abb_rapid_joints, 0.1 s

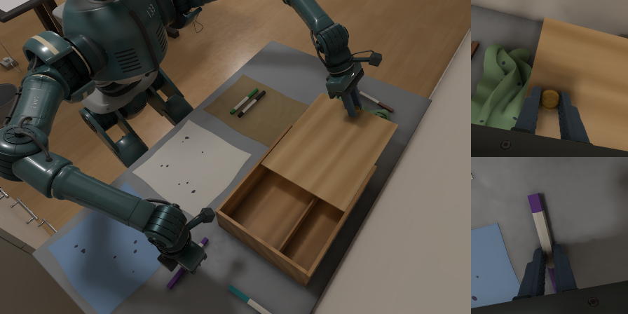R joints 105 42 -124 66 -69 73 -75, 567 -351 14, -1 0 -100, 100 4 -1, 12. L joints 104 30 -111 65 -92 58 38, 689 231 100, 50 1 -87, 1 -100 -1, 23. Torso joints 257. Base. Camera 835 -440 739, -40 44 -80, 79 61 -6
T_ROB_R: MoveAbsJ [104.7,41.6,-124.4,65.8,-68.8,73.2,-74.7], vmax, fine, tool0;
T_ROB_R: g_MoveTo 12.3;
T_ROB_L: MoveAbsJ [103.9,30.0,-111.1,64.9,-91.6,58.3,38.1], vmax, fine, tool0;
T_ROB_L: g_MoveTo 23.4;
Set_torso [257.4];
Set_base [0.0,0.0,0.0];

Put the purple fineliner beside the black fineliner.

T_ROB_R: g_MoveTo 8.8;
T_ROB_L: MoveAbsJ [103.9,29.5,-111.0,64.9,-91.7,58.3,38.5], vmax, fine, tool0;
T_ROB_L: g_MoveTo 17.5;
Set_base [-0.2,0.2,0.0];
